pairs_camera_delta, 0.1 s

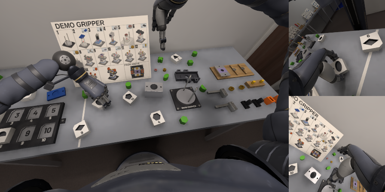R 50 -205 395, 0 55 84, -15 -83 54, 96, tips 15 -12 123, 21 106 124, 4 106 125, -13 107 122, -28 104 102. L -213 30 557, 0 55 84, -88 -40 26, 54, tips 15 -12 125, 24 -81 126, 6 -81 125, -10 -40 66, -22 -39 60. Base. Camera 504, 0 -55 -84

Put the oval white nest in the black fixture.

R: position x=+0 y=+0 z=+0 | L: position x=+0 y=+0 z=+0 grip=-19 thumb thumb_x=+0 thumb_y=-9 thumb_z=-1 index index_x=+0 index_y=+4 index_z=-1 middle middle_x=+0 middle_y=+4 middle_z=-1 ring ring_x=+0 ring_y=+0 ring_z=+0 little little_x=+1 little_y=+0 little_z=-1 | base forward=+0 left=+0 turn_left=+0.0
